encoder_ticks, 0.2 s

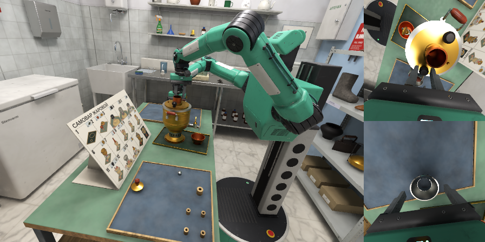R joints 106 47 -111 107 -82 78 -21, 563 -237 89, 0 0 -100, -98 21 0, 102. L joints 134 4 -123 88 138 -70 161, 549 -47 247, 0 -1 -100, 99 15 0, 31. Torso joints 536. Base. Camera 557 852 541, -3 -90 -44, -100 0 8
3259,2585,787,3268,1118,2941,1813,102,3574,2094,645,3052,3621,1250,3875,31,536,0,0,2048

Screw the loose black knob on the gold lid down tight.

3259,2585,787,3268,1118,2941,1812,102,3572,2093,646,3050,3621,1248,3872,24,536,0,0,2048
